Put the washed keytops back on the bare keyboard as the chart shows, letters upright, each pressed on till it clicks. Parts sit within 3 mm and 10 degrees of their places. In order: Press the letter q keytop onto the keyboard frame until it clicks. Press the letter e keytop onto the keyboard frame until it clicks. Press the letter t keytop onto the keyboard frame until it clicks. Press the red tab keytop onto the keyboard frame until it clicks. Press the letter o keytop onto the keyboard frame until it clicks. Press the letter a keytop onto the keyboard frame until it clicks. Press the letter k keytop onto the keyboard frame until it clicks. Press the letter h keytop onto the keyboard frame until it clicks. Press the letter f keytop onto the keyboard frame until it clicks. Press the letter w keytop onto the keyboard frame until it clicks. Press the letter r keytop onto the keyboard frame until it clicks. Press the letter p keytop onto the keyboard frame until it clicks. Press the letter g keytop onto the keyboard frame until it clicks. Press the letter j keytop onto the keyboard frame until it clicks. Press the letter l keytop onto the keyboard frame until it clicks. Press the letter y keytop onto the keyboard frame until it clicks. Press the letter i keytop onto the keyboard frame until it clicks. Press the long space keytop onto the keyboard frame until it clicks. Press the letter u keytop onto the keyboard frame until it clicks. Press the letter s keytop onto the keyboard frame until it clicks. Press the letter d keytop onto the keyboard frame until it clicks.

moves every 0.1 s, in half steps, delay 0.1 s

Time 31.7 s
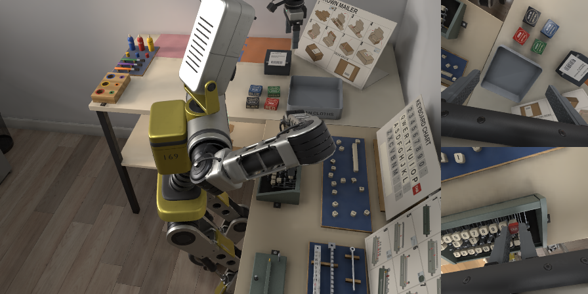C544 R537745468500600500481500402016e538654407 L550690585500600500491500600110e479649593

R477516484
R491528494
R499526498
R500514500
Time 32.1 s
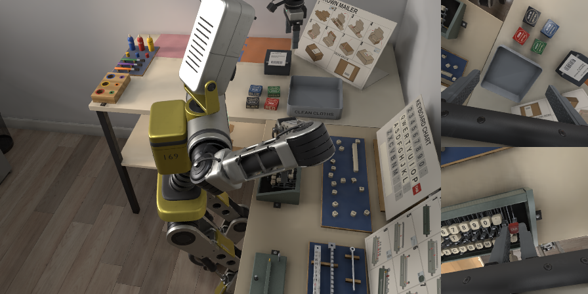C544 R533750465500600500481500402016e537653405 L550690585500600500491500600110e479649593

hold
R500500500
hold
R500502500
R497506499
R497510499
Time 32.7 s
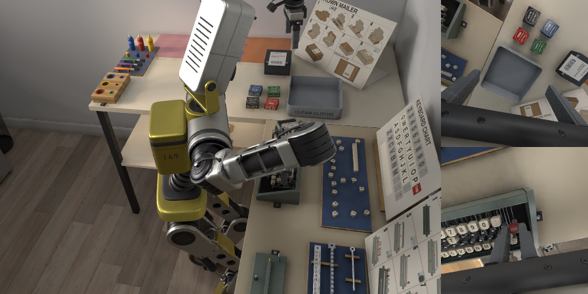C544 R533751465500600500481500402016e538654406 L550690585500600500491500600110e479649593

R500510500
R500516500
R500524500
R500518500
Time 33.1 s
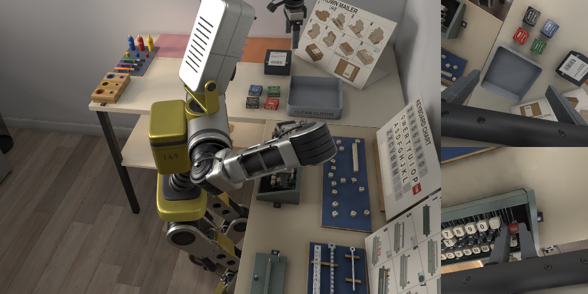C544 R533753465500600500481500402016e539655407 L550690585500600500491500600110e479649593

R500504500
R500496500
hold
hold
